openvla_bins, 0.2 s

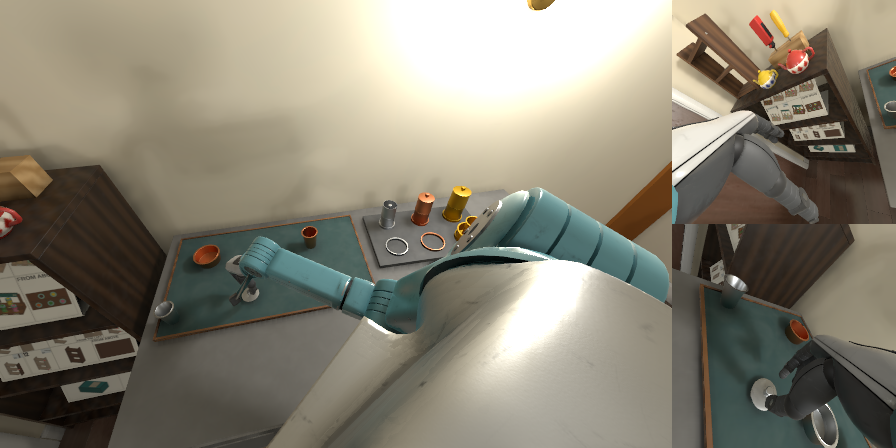R -244 169 716, 0 70 71, -78 -44 44, 18, tips 15 24 124, 15 70 125, 6 43 74. L -538 212 234, 0 71 71, 79 44 -44, 96, tips 15 12 123, 21 -106 124, 4 -106 125. Base. Head -52 45. Camera 1486, 0 -71 -71

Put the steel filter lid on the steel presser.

128 129 129 128 128 128 44 128 130 128 128 127 128 128 128 128 128 128 128 128 128 128 255 128 128 128 128 128 128 128 128 128 128 128 128 128 128
